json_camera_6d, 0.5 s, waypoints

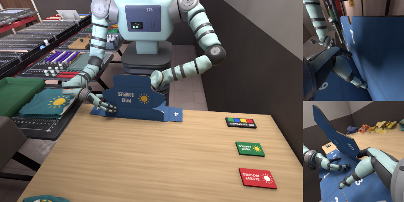R -191 6 787, 82 9 56, 40 61 -68, 81, tips 13 -10 103, 19 91 104, 3 92 105. L -84 49 802, -14 95 -26, 99 11 -13, 81, tips 11 11 103, 15 -91 103, 3 -90 105. Base. Camera 562, -3 -76 -64
{"right": {"position": [-0.191, 0.006, 0.787], "rotation": [0.406, -0.784, -0.469, 0.396, 0.613, -0.683], "gripper": 0.081, "thumb": [0.013, -0.010, 0.103], "index": [0.019, 0.091, 0.104], "middle": [0.003, 0.092, 0.105]}, "left": {"position": [-0.084, 0.049, 0.802], "rotation": [0.100, 0.278, 0.955, 0.985, 0.108, -0.134], "gripper": 0.081, "thumb": [0.011, 0.011, 0.103], "index": [0.015, -0.091, 0.103], "middle": [0.003, -0.090, 0.105]}, "base": [0.000, 0.000, 0.000]}

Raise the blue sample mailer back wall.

{"right": {"position": [-0.187, 0.004, 0.813], "rotation": [0.421, -0.844, -0.331, 0.397, 0.500, -0.770], "gripper": 0.081, "thumb": [0.013, -0.010, 0.103], "index": [0.019, 0.085, 0.106], "middle": [0.004, 0.088, 0.106]}, "left": {"position": [-0.082, 0.054, 0.807], "rotation": [0.103, 0.307, 0.946, 0.985, 0.102, -0.140], "gripper": 0.074, "thumb": [0.022, 0.006, 0.104], "index": [0.024, -0.085, 0.105], "middle": [0.003, -0.090, 0.105]}, "base": [0.000, 0.000, 0.000]}
